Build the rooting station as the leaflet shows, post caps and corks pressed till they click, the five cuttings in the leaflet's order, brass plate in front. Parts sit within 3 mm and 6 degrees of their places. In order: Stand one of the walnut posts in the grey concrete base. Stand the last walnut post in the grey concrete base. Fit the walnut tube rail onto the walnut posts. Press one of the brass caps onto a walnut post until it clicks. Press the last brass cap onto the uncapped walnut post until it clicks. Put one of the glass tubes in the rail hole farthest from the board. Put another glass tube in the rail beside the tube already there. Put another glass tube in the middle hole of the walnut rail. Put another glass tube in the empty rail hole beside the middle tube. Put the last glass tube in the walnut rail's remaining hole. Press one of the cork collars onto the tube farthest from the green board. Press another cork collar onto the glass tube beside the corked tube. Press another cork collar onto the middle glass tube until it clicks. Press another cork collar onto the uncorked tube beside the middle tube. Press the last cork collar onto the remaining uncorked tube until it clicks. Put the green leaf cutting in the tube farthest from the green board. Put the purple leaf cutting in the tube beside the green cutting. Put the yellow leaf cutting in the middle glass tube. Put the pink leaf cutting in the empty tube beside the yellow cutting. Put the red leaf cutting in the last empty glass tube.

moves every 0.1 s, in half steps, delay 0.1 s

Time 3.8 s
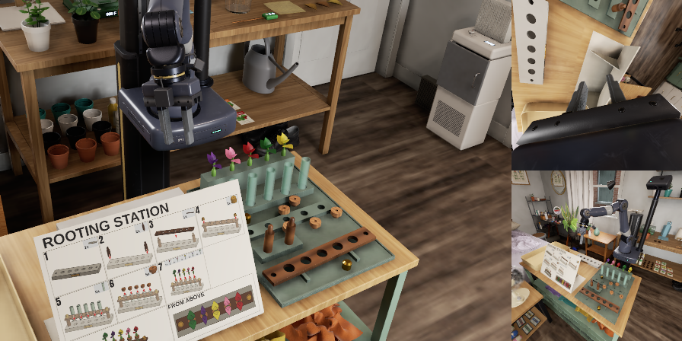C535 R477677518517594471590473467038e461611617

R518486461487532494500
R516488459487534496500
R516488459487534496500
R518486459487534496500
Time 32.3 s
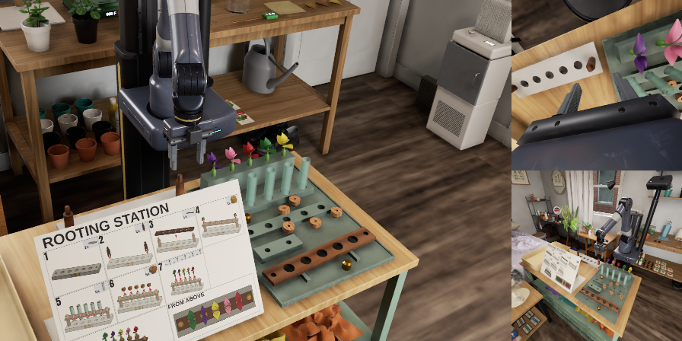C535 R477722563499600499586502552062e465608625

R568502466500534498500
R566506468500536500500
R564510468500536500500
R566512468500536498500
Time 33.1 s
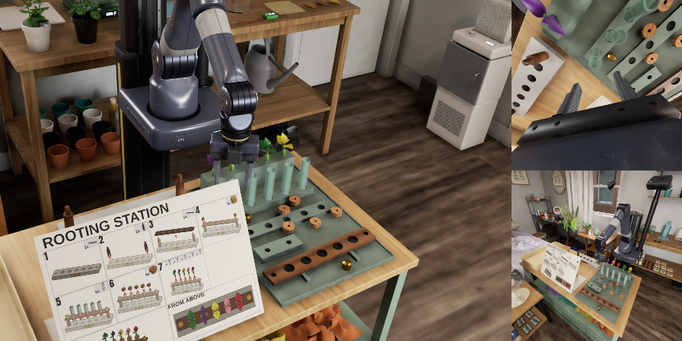C535 R507723548499600500600501500062e479618611

R562516468498536498500
R562514470500536498500
R562516470500536498500
R562516470500536500500
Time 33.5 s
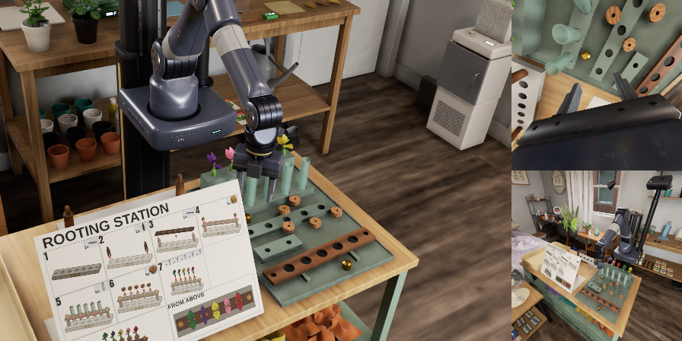C535 R521727541499600500596501473062e487625604

R562516468500536500500
R562516470500534498500
R560516471498534498500
R562518470498536500500
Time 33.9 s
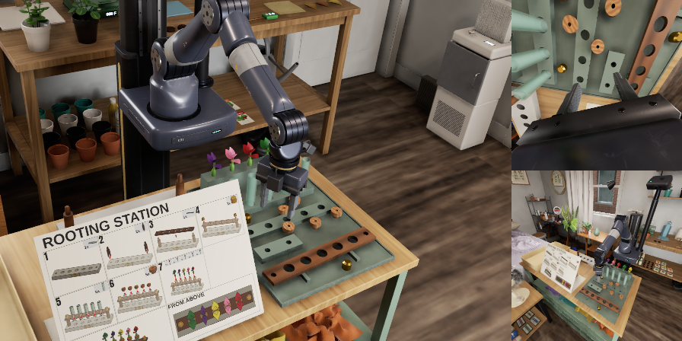C535 R535731534499600500586501448062e495635597

R560520471500536500500
R560520471500534498500
R562522468498530498500
R562526468498526500500
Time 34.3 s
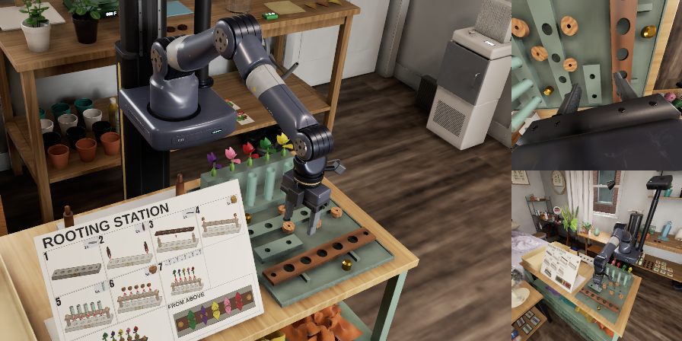C535 R549735527499600500568501427062e504649592

R555528474500516500500
R539528480500508498500
R521526489
R508524497
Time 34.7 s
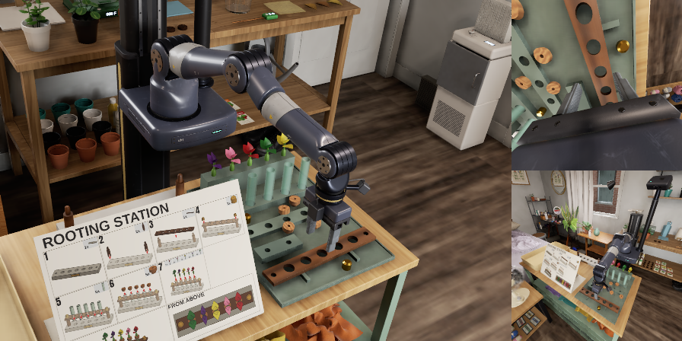C535 R561741521499600500558501418062e511668587

R500514500
R498504500500500500500
hold
hold
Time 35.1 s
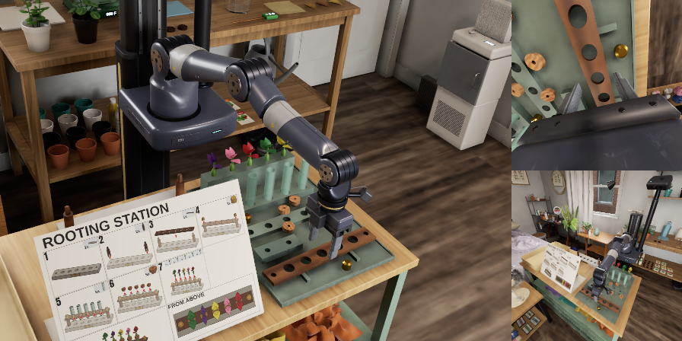C535 R562745520499600500557500418062e512672586

hold
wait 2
R498496502
hold
hold
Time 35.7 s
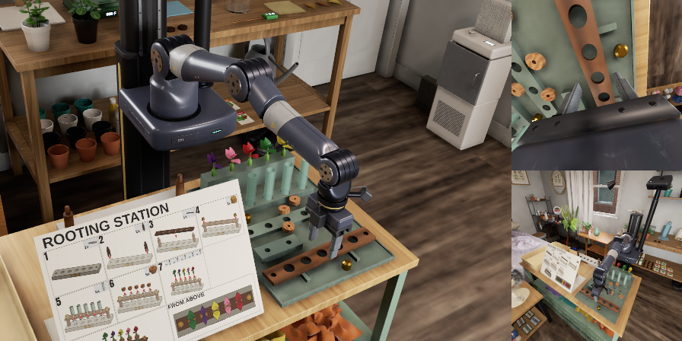C535 R562744520499600500557500418062e512672586

hold
R500508500
R502516500
R502522500
R500522500
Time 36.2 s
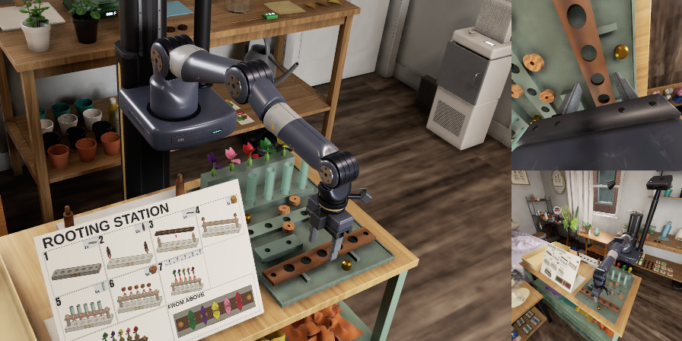C535 R562746520499600500557500418062e512673586

R498520500
R498514500
R498508502
hold
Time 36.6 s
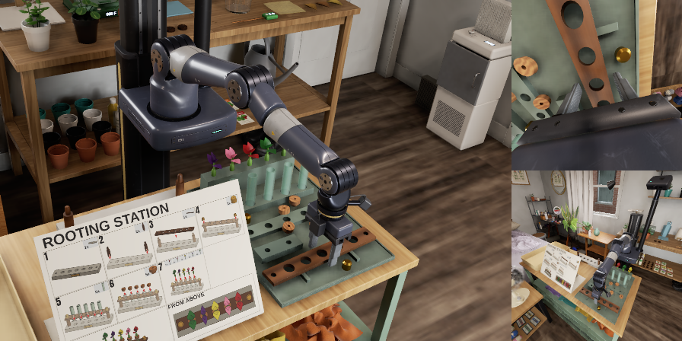C535 R562751520499600500557500418062e513676586

hold
hold
R498498500498500500460
R498498500498500500460
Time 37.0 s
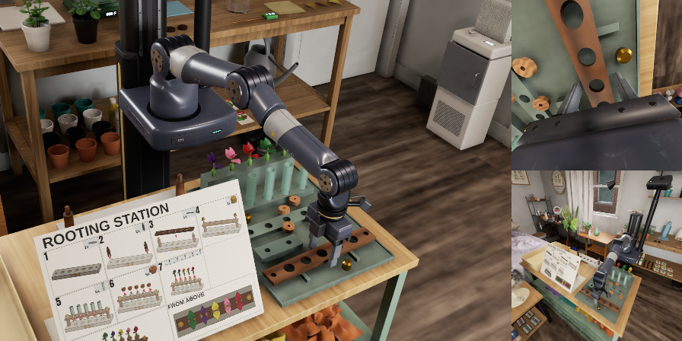C535 R562751520499600500557500418062e513676586

R498498502500500498460
R498498500500500498460
R498498500500500500460
R498498502500500500490
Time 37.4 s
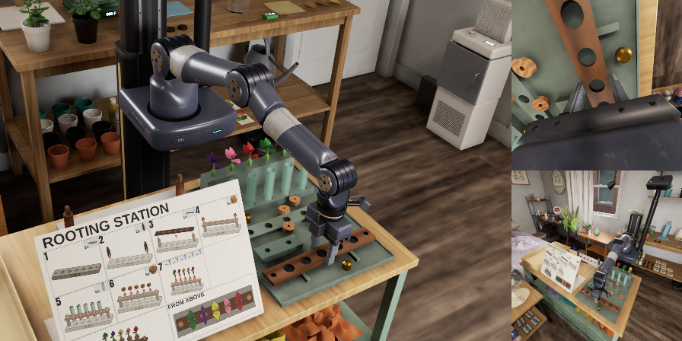C535 R562751520500600499557499418045e513675586

R498498502500500500490
R498498500500500500490
R498498500
hold
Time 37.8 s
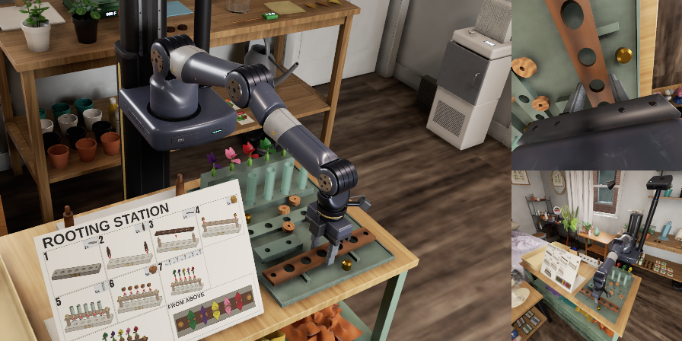C535 R562751520499600499558500418045e513675586

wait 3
R498482502
R496460503
R491436505
R479422509
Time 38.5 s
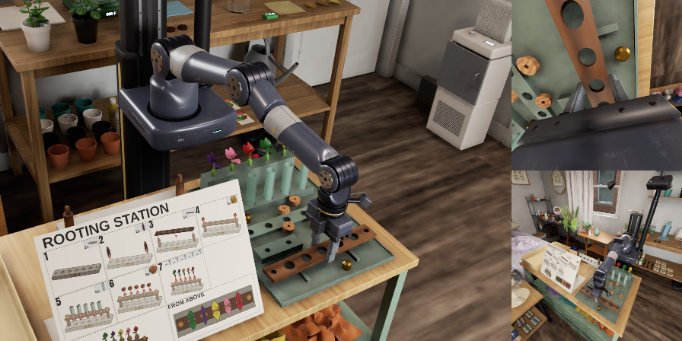C535 R562747520499600499557500418045e512673586

R460418518
R443426527
R426438533
R413450539502502500500
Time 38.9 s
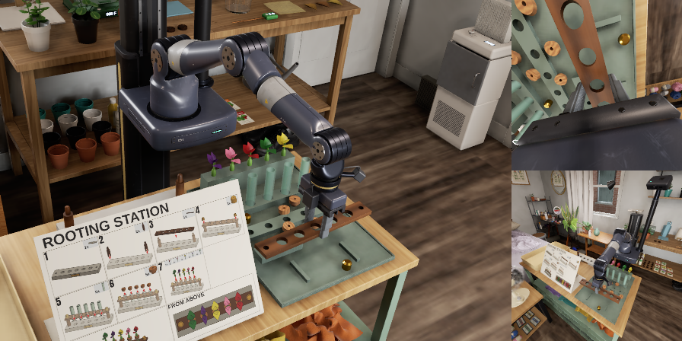C535 R556733523500600499558499418045e507654590

R406460545
R400470547
R400476545500502502500
R399478541
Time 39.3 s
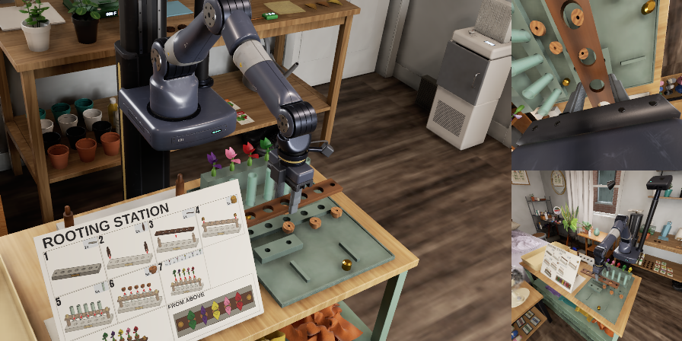C535 R535723533500600499557500418045e494633599

R396480538
R394480534
R393480528
R390480525500502500500
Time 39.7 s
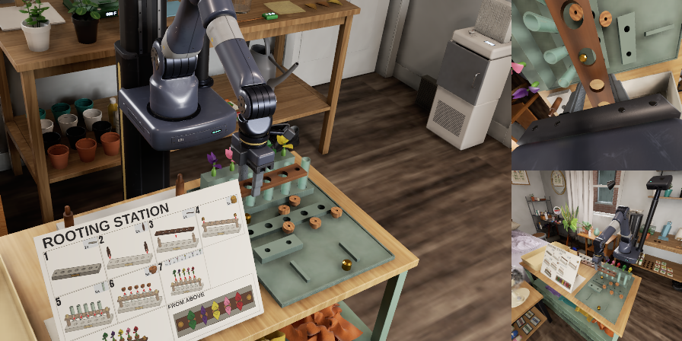C535 R513719541500600499556500417045e482620608

R390480519
R389480515
R390482506
R387482503500502502500
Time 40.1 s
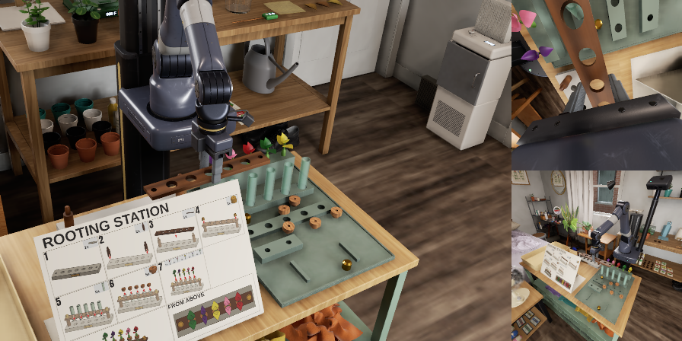C535 R489715546500600499556499417045e470613615

R389484501
R389486499
R390496496
R394506496
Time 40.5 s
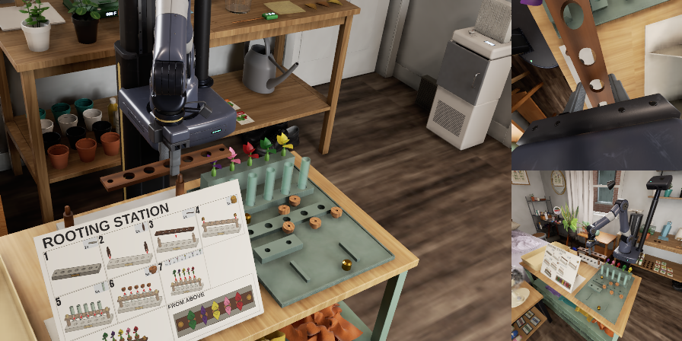C535 R465712546500600500555500417045e461611618

R413522497
R431536498
R453548499
R474550500
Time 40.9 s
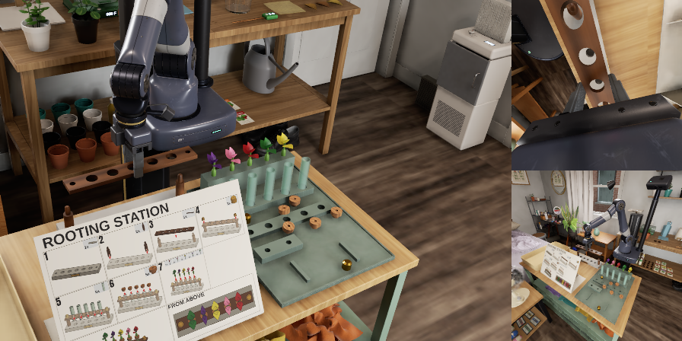C535 R445717545500600500555500416045e454613615

R488544502
R498530500500502500500
R500516502
hold
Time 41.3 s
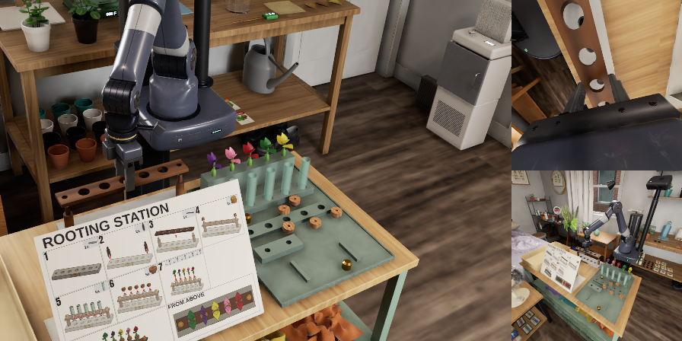C535 R442726545499600500555501416045e452616610

hold
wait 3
R502500500
hold
hold
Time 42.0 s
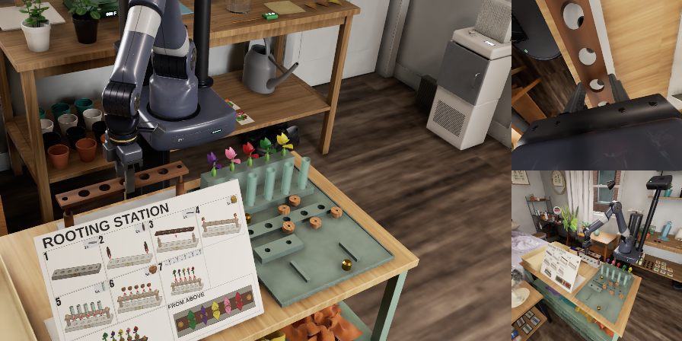C535 R442727545499600500554500416045e452616609

hold
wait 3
R500502502
R501506504
R501508504498500500500
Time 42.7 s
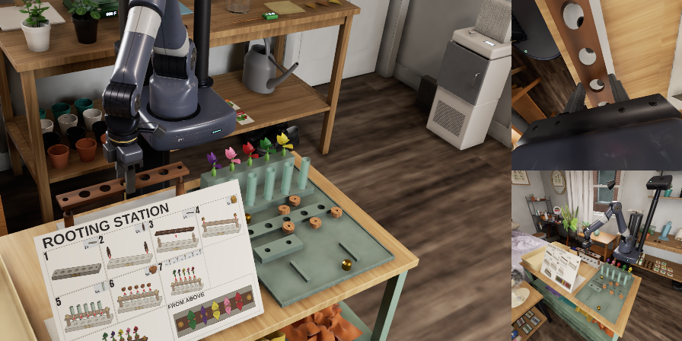C535 R442727545499600500554501416045e452616609

R503508504
R502508502
R500510502
R500510502
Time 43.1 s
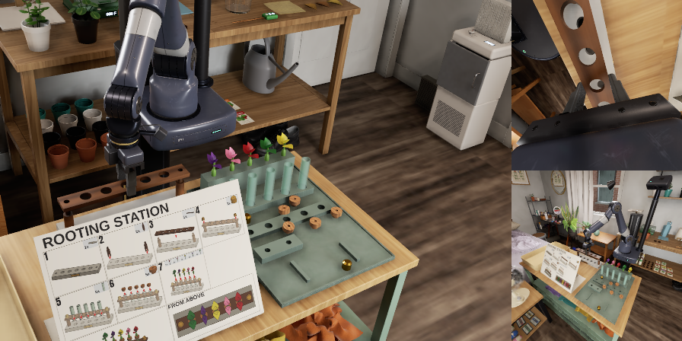C535 R443730546499600499554500416045e452616609

R500508502
R500508500
R498508500
R498510502
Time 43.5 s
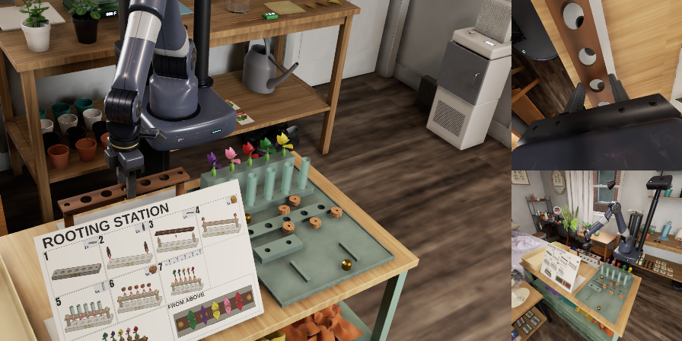C535 R443732546499600500554500416045e452617607

R500510502
R500510502
R500508500
R500508500
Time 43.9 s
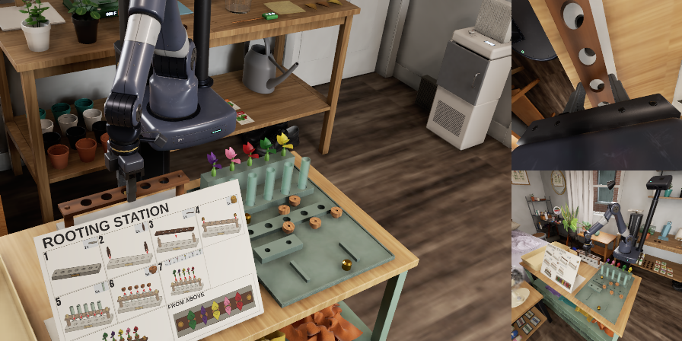C535 R443734546499600500554500416045e451618606

R500508500
R500508502
hold
hold
R500498500
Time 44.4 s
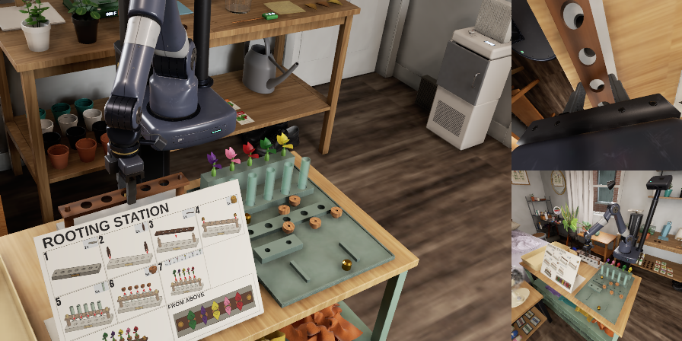C535 R443736546499600500554500416045e451619605

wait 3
R500500502500500500515
R500500502500500500511
hold
hold
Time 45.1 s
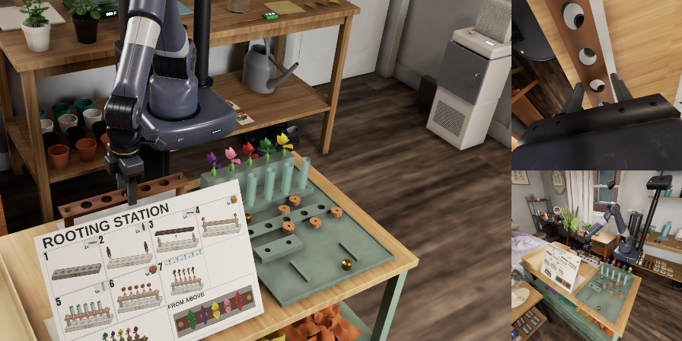C535 R443736546499600500554500416056e451619605

hold
R500488500
R500472502
R502452502
R508436501500498502500
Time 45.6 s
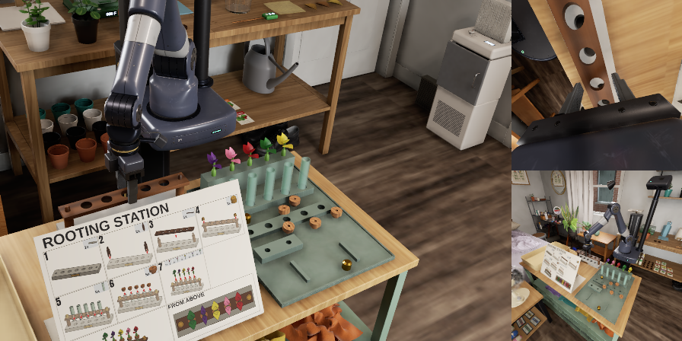C535 R443733546499600499554500416056e451618607

R524434496498496502500
R539444492498494502500
R559458487498490502500
R578470482499486504500
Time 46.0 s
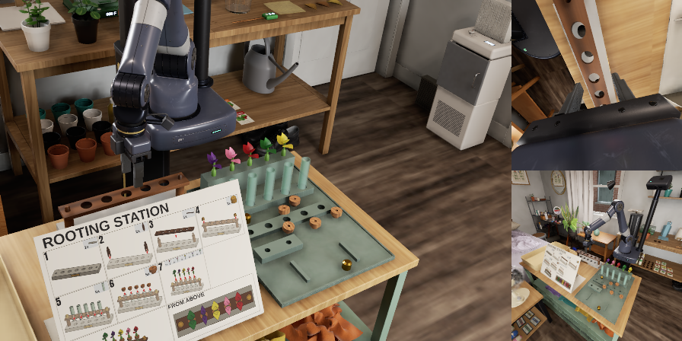C535 R447720545498600498557500418056e455613613

R594482480497482505500
R604496478495478505500
R606506476495476505500
R604514476495476505500
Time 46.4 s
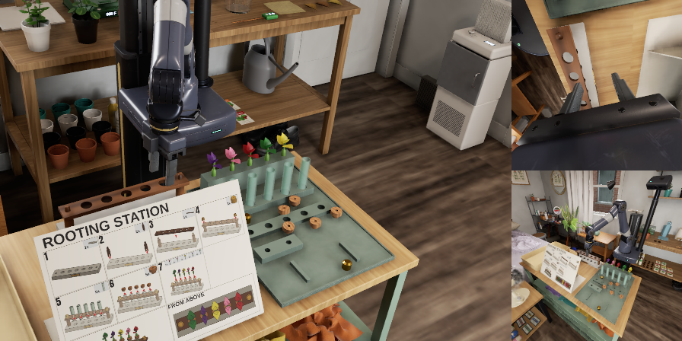C535 R467716540494600495567500426056e463614613

R604516476493476505500
R604520478493476505500
R604520478493476505500
R606520476493476505500
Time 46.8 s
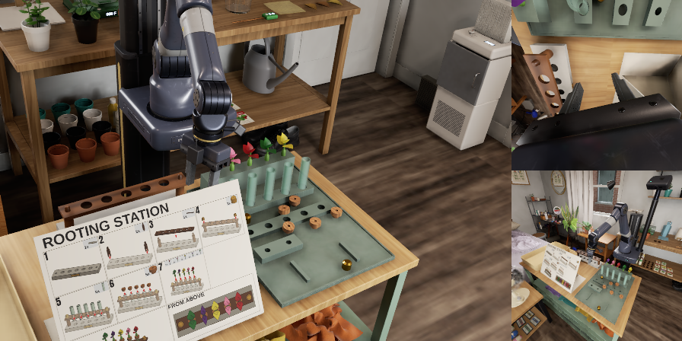C535 R490720535491599490579501439056e474618609

R604520476492476503500
R604520476490476503500
R604520476490476503500
R604520476492476501500
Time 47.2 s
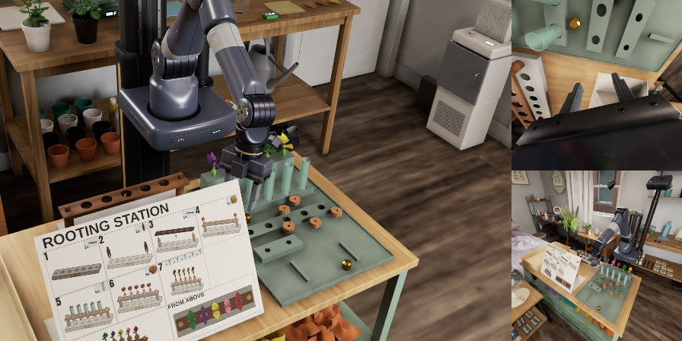C535 R513724529490598482589501455056e486625604

R604520476492476501500
R604520478490476501500
R604518478490476501500
R606520476490476501500
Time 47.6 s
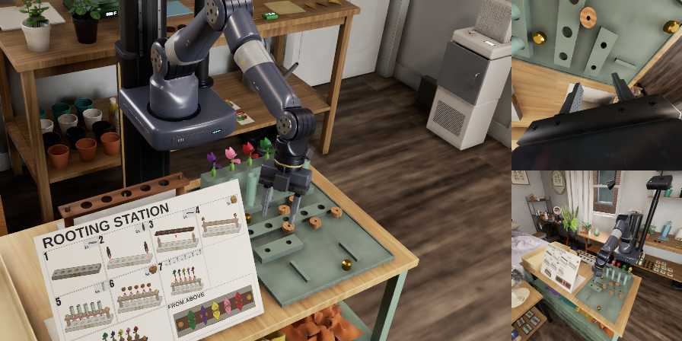C535 R536729524491596475596501471056e498634600

R602522477490478501500
R602524477492478499500
R598524479494480499500
R588526481494486499500
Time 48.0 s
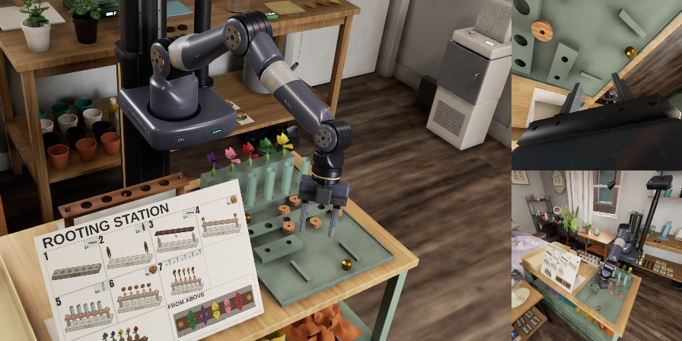C535 R556733519494595468599501486056e510649597

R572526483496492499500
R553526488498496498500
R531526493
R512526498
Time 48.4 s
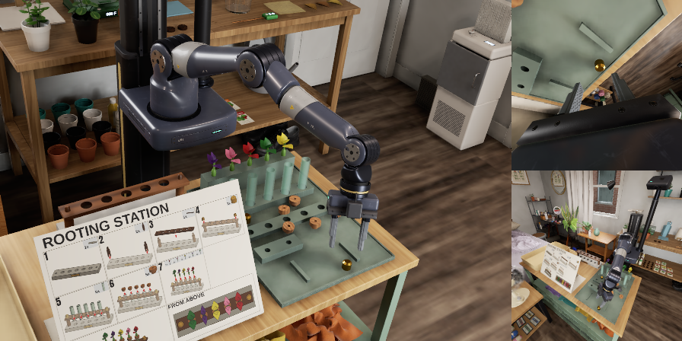C535 R576740515497594465600501495056e519667594

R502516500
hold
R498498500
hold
